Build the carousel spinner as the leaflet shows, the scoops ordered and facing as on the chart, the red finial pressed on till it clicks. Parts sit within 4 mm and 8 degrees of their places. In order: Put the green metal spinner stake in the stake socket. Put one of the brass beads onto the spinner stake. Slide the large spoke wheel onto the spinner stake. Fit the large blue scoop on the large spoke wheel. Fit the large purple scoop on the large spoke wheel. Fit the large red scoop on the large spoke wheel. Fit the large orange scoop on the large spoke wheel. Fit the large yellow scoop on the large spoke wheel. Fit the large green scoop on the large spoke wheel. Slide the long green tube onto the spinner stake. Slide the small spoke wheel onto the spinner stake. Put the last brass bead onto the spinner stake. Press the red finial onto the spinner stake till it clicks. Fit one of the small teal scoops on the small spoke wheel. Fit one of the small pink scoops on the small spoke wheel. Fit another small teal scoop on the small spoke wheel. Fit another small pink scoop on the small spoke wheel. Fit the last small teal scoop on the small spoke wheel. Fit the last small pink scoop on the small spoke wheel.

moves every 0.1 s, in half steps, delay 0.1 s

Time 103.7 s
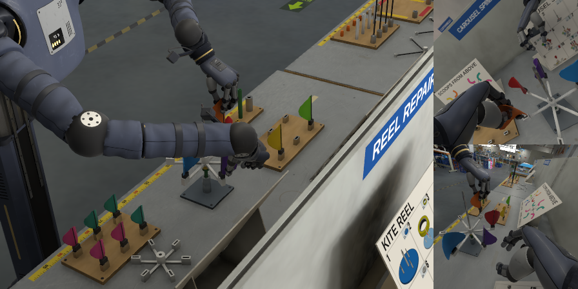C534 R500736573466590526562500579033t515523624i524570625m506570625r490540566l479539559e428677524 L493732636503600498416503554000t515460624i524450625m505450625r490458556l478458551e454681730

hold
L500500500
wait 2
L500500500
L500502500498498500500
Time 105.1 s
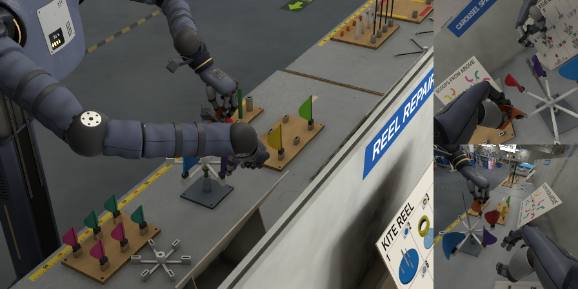C534 R500736573466590526562500579033t515523624i524570625m506570625r490540566l479539559e428677524 L492738635503600496415505552000t515460624i524450625m505450625r490458556l478458551e453684730

L500516500
L498512500
hold
L500502500
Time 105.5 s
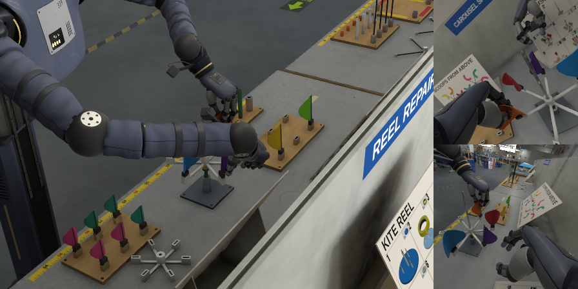C534 R500736573466590526562500579033t515523624i524570625m506570625r490540566l479539559e428677524 L492741636503600496415505552000t514460624i523450625m506450625r490457556l478458551e452685729

hold
hold
hold
L500494500
L500486500
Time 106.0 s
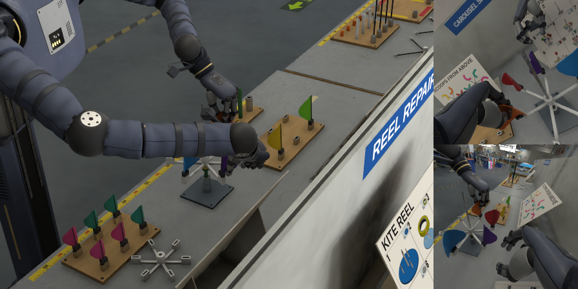C534 R500736573466590526562500579033t515523624i524570625m506570625r490540566l479539559e428677524 L492741636503600496415505552000t514460624i523450625m506449625r490457556l478458551e452685729

L500474500
L498466500
L500468500
L500480502
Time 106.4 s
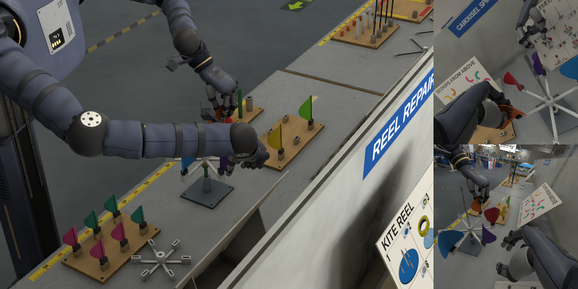C534 R500736573466590526562500579033t515523624i524570625m506570625r490540566l479539559e428677524 L492735635504600496415505552000t514460624i523450625m506449625r490457556l478458551e452684730

L500488500
hold
hold
hold
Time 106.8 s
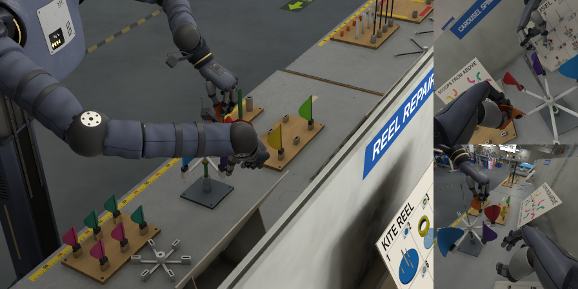C534 R500736573466590526562500579033t515523624i524570625m506570625r490540566l479539559e428677524 L492734635503600496415505552000t514460624i523450625m506450625r490457556l478458551e453683730

L500502500i499508497
L500506500
L498512500
L498516500
L500518500
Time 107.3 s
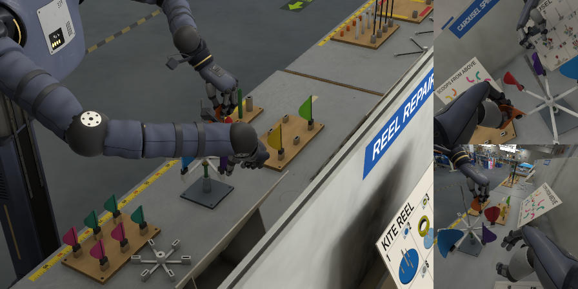C534 R500736573466590526562500579033t515523624i524570625m506570625r490540566l479539559e428677524 L492735635503600496415505552000t515460624i525450625m506449626r490457556l478458551e453683730

L500518502
L500518502
L498516500
L498512500
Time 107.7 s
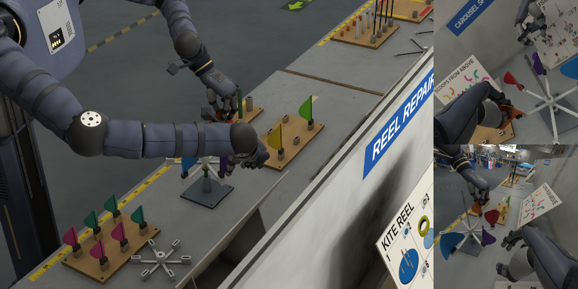C534 R500736573466590526562500579033t515523624i524570625m506570625r490540566l479539559e428677524 L493739636504600496415505552000t515460624i525450625m506449626r490457556l478458551e452685729

L498510500
hold
hold
hold
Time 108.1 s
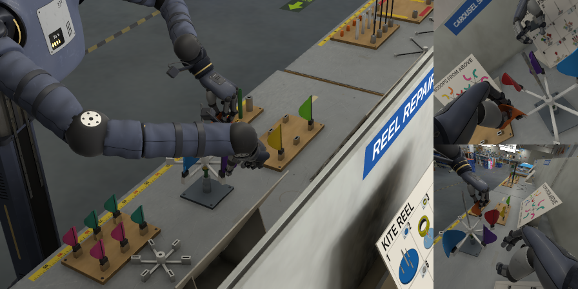C534 R500736573466590526562500579033t515523624i524570625m506570625r490540566l479539559e428677524 L492741636503600496415505552000t515460624i524450625m506449626r490457556l478458551e451686729

hold
L506500496500508500500
L512500492500516500500
L516500488500524500500e516482498
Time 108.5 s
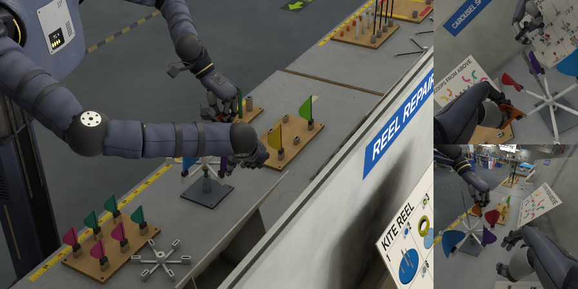C534 R500736573466590526562500579033t515523624i524570625m506570625r490540566l479539559e428677524 L493741635503600496417505555000t515460624i524450625m506449626r490457556l478458551e452685729

L520500484500532500500
L522500480500536500500
L520500478498536500500
L518498478498536500500
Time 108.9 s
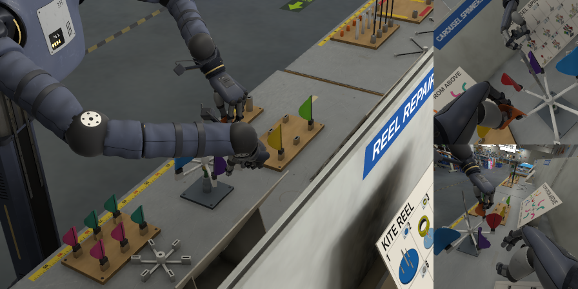C534 R500736573466590526562500579033t515523624i524570625m506570625r490540566l479539559e428677524 L497741631502600495432505573000t515460624i524450625m506449626r490457556l478458551e456682728

L516498476500536500500
L516498476500536500500
L516500474500536500500
L512500474498536500500
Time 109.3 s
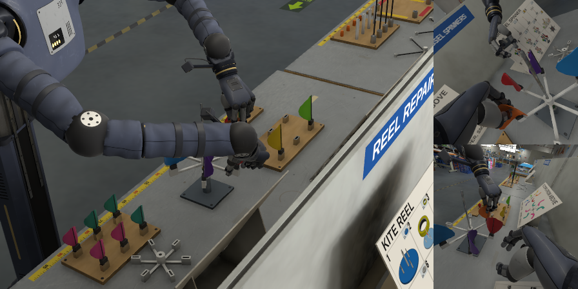C534 R500736573466590526562500579033t515523624i524570625m506570625r490540566l479539559e428677524 L501741626501600495454505589000t515460624i524450625m506449626r490457556l478458551e461679724

L510500474500536500500
L508498472500536500500t501484493i497508496
L506498472500536500500
L504500472500534500500
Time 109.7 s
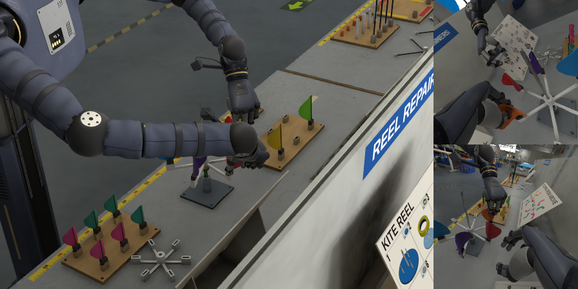C534 R500736573466590526562500579033t515523624i524570625m506570625r490540566l479539559e428677524 L503741620499600495479505598000t515460624i524450625m506449626r490457556l478458551e466678717

L504498472500534500500
L502500476500528500500e516502468
L500500482498520500500e512500476
L498500492500512500500
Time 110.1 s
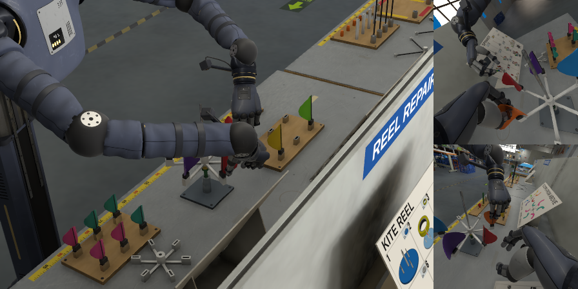C534 R500736573466590526562500579033t515523624i524570625m506570625r490540566l479539559e428677524 L503741614498600495502505600000t515459624i524450625m506449626r490457556l478458551e470679710

L500498498500504500500
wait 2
Lt501488496i498506498m500505498
Lt500496499i499502499m500502499
Lt500501500i500499500m500499500
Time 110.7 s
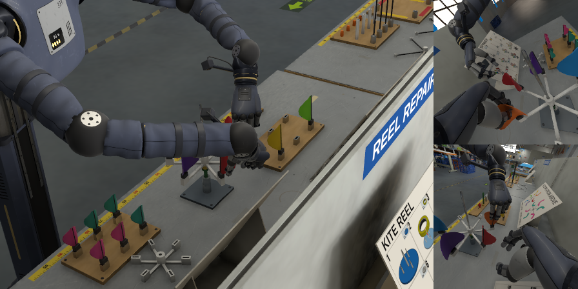C534 R500736573466590526562500579033t515523624i524570625m506570625r490540566l479539559e428677524 L503741614498600495505505600000t515460624i524449625m506449626r490457556l478458551e471679708

Lt500502500i500498500m500498500
Lt500503500i500497500m500497500
Lt500504500i500496500m500496500
Lt500509500i500489500m500489500r500502503l500502504
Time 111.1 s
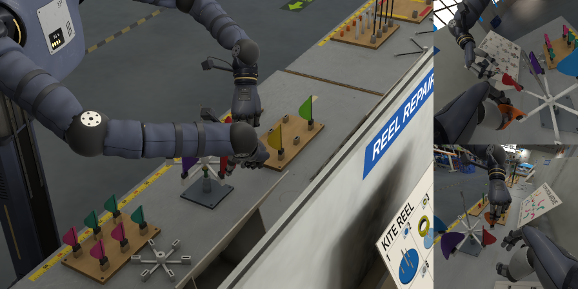C534 R500736573466590526562500579033t515523624i524570625m506570625r490540566l479539559e428677524 L503741614498600495505505600001t515463624i524447625m506447626r490457556l478458551e471679708

Lt500506500r500503504l500501503
Lt500504500r500501505l501502506
Lr500501503l500500503
L498498500l500500503
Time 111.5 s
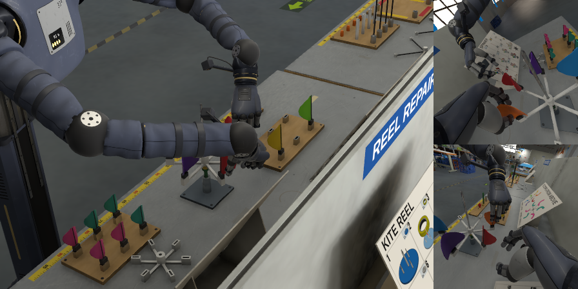C534 R500736573466590526562500579033t515523624i524570625m506570625r490540566l479539559e428677524 L503741614498600495505505600018t515469624i524437625m506436626r490459561l479460556e471679708

L498494500r500500502l500500502
L500486502r500500502
L502472502r500500502
L502458502m500501499r500500503l501501502
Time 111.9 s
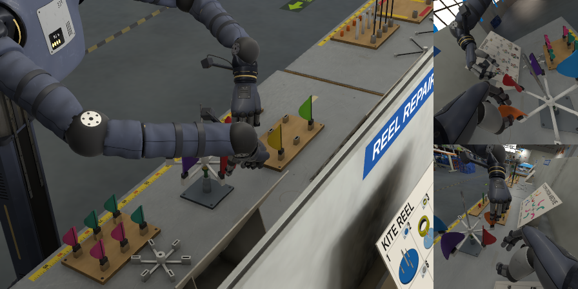C534 R500736573466590526562500579033t515523624i524570625m506570625r490540566l479539559e428677524 L503739614498600495505505600019t515470624i524436625m506436626r490460563l478460558e471678708

L502450506500496500500t501496500i499502500m500503499r500500502l501501501
L506448510500490500500t500499500i500501500m500501500r500500502
L514458520500482500500t500496499i499502499m500502499r499500500
L524470532502474500500t500501500i500501500m500499500r500500501
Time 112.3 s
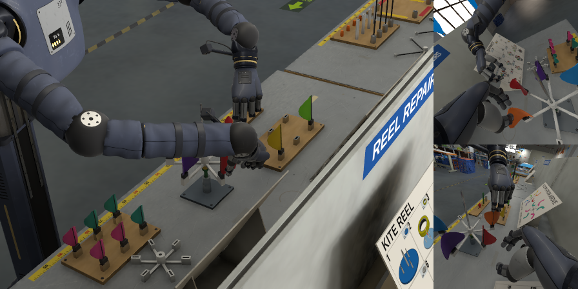C534 R500736573466590526562500579033t515523624i524570625m506570625r490540566l479539559e428677524 L504728616498600495500505600015t515468624i524438625m506438625r490460566l479461559e471674711

L532490542502470500500i500500501
L535506546502468502500t500502501i500499501m500499501
L537520550502466502500e486490528
L539526552502464500500
